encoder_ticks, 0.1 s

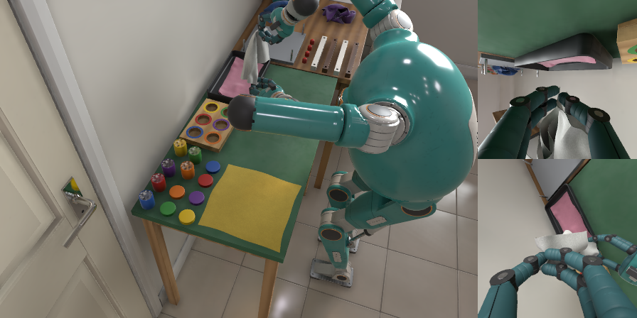R joints 145 56 -85 122 89 -103 -58, 471 -114 282, 55 -32 -77, -67 38 -64, 0, tips 0 -24 146, 12 -9 135, -12 -16 134. L joints 117 43 -113 128 -17 -64 29, 483 -89 102, 68 -69 -26, 71 70 -1, 0, tips 0 10 147, 12 -5 148, -12 -7 149. Torso joints 387. Base. Camera 181 1010 1009, 21 -62 -76, -94 -33 1
3700,2685,1077,3437,3058,872,1386,0,0,-24,146,12,-9,135,-12,-16,134,3380,2538,767,3508,1856,1315,2384,0,0,10,147,12,-5,148,-12,-7,149,387,0,0,2048

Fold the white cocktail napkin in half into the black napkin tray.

3700,2685,1077,3437,3058,872,1386,0,0,-22,146,12,-10,135,-12,-19,131,3380,2538,767,3508,1856,1315,2384,0,0,-19,131,12,14,137,-12,15,137,387,0,0,2048
